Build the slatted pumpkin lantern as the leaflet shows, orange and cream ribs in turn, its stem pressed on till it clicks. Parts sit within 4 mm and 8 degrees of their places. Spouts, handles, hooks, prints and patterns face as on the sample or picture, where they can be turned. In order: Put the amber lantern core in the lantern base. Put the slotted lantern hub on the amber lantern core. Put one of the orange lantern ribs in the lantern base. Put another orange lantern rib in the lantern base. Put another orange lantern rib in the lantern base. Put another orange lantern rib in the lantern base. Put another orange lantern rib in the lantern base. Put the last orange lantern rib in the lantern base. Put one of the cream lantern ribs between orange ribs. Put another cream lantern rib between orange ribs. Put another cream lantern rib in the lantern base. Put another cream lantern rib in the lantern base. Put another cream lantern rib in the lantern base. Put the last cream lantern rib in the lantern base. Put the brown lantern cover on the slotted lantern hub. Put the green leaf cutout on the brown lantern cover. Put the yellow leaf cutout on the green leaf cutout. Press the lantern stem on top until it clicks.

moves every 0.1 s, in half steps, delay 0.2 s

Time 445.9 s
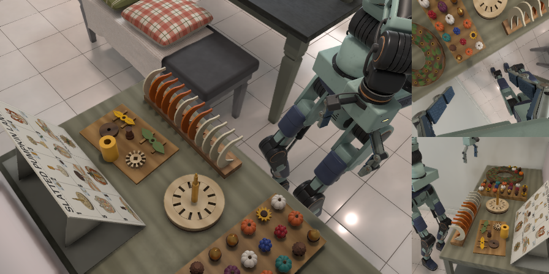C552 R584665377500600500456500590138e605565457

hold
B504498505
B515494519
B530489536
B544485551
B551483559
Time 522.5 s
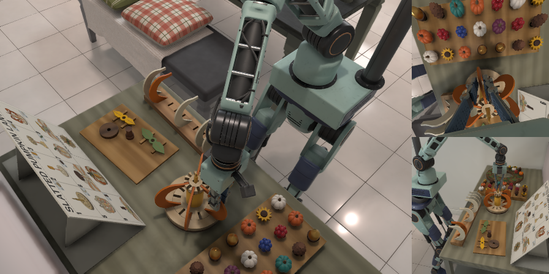C552 R516701360500600500434500425016e538585431

R497440505500502500500
R493444514500508500500
R482452538500518500500
R472462562500528500500
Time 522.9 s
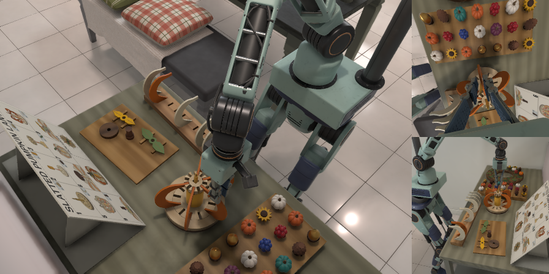C552 R515691360500600500433500426016e540582434

R466474577501534498500
R464484580501536498500
R462492579501538498500
R464496580502538501500
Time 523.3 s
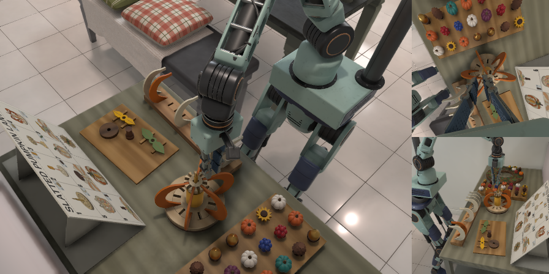C552 R509684374500600499419500442016e545576443

R464498580502536501500
R465498578500536500500
R464500580500538500500
R464500580503538499500
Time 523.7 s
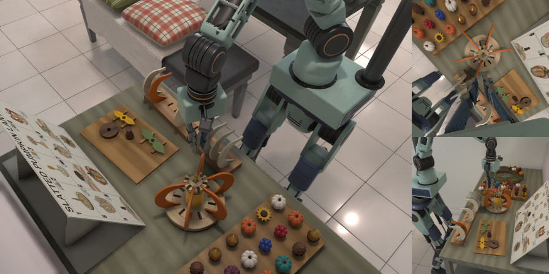C552 R501683392500600499405499467016e549571451

R464498580503536499500
R464498580500536500500
R464498580500538500500
R465498578502538501500
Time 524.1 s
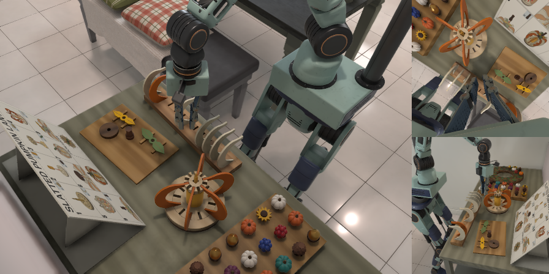C552 R492682409500600499400500495016e552569457

R465498578502536501500
R463498582502536501500
R464498580500536500500e491502524
R464500580500538500500e488504525
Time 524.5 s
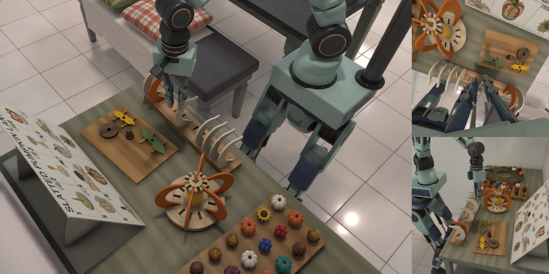C552 R484682427500600499403500524016e553568461

R463500582502538501500
R464502580502538501500
R465506578500536500500
R465512578500536500500
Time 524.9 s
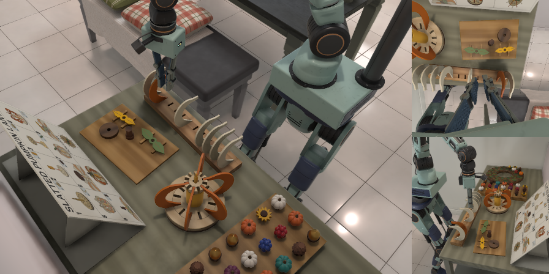C552 R476682444500600500414500550016e550569466

R467522573502534501500
R472534562502528501500
R482534538500518500500
R492530516
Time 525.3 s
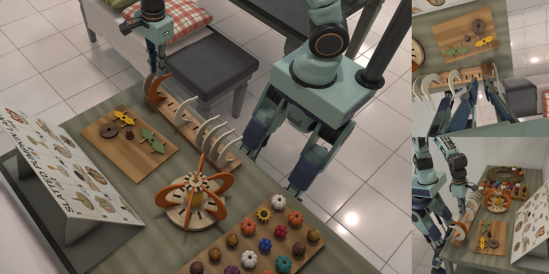C552 R469685461500600500430500571016e545572470

R498520504
R500510500502500501500
R501504498
R501502498
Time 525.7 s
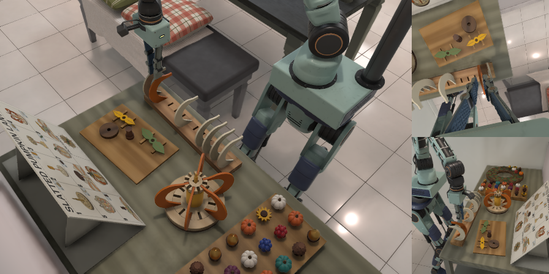C552 R467691465500600499434501575016e541575472

hold
hold
R502514501
R503530499
R501540498
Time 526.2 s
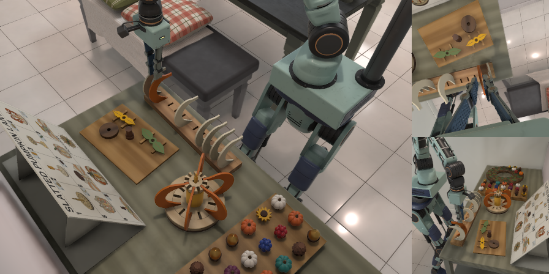C552 R467692464500600500434500575016e541575471

R498538499
R500530500
R502518501
R500508500
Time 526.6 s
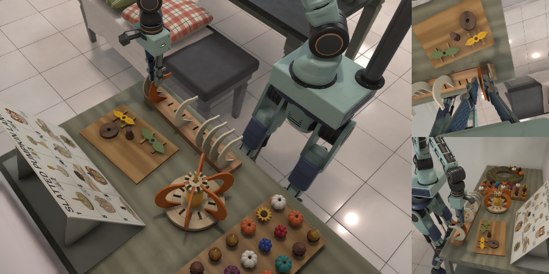C552 R467699464500600500434500575016e537577471

hold
hold
R500498500500500500484
hold
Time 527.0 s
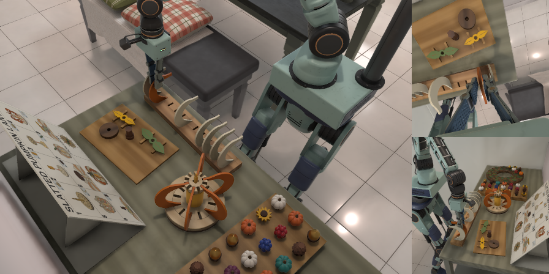C552 R467702464500600500434500575016e536578471

R500500500
hold
hold
hold
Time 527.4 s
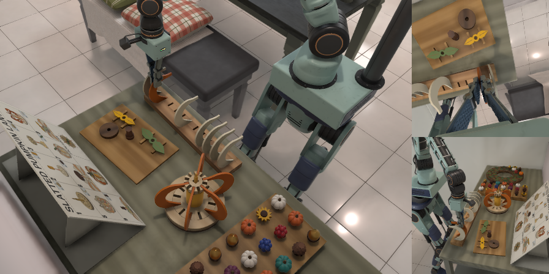C552 R467701464500600500434500575005e536578471

hold
hold
R500478500
R501452498
R501422494500504500500
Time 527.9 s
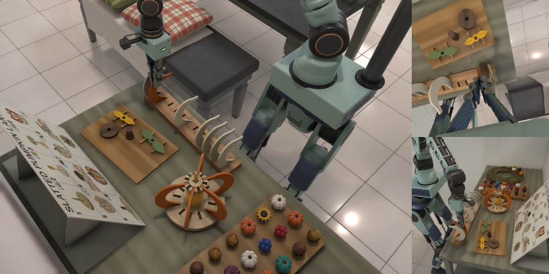C552 R467701464500600500434500575004e536578471

R502406486500508500500
R506404469500514500500
R512416452501524498500
R513438440501532498500
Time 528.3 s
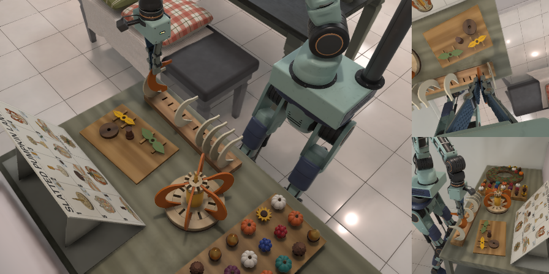C552 R467683462499600500437500578004e544573470

R516462434500534500500
R515482432498536499500
R515496432498536499500
R515502432500538500500
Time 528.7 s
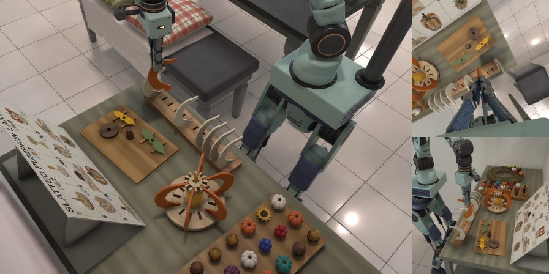C552 R471672449499600500457499590004e551569465

R515506432500536500500
R516506430498536499500
R516506430498538499500
R515506432500538500500
